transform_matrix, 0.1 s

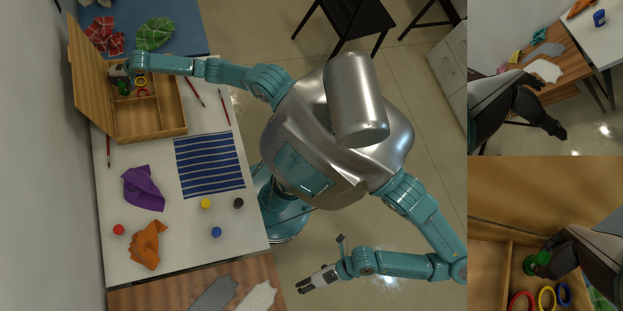R 275 -773 56, 0 0 -100, 37 -93 0, 29, tips 15 23 124, 21 67 126, 4 67 125. L 328 271 93, -1 -1 -100, -97 25 1, 96, tips 15 12 123, 21 -106 124, 4 -106 125. Base. Camera 631 -21 1275, -35 -16 -92, -67 73 12
right matrix: 0.929 0.371 0.000 0.275 0.371 -0.929 0.003 -0.773 0.001 -0.002 -1.000 0.056; gripper: 0.029; thumb: 0.015 0.023 0.124; index: 0.021 0.067 0.126; middle: 0.004 0.067 0.125
left matrix: -0.253 -0.967 -0.010 0.328 -0.967 0.253 -0.008 0.271 0.010 0.007 -1.000 0.093; gripper: 0.096; thumb: 0.015 0.012 0.123; index: 0.021 -0.106 0.124; middle: 0.004 -0.106 0.125
base: 0.000 0.000 0.000

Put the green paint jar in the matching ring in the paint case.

right matrix: 0.929 0.371 0.000 0.274 0.371 -0.929 0.003 -0.773 0.002 -0.003 -1.000 0.051; gripper: 0.015; thumb: 0.016 0.035 0.121; index: 0.020 0.058 0.123; middle: 0.004 0.063 0.124
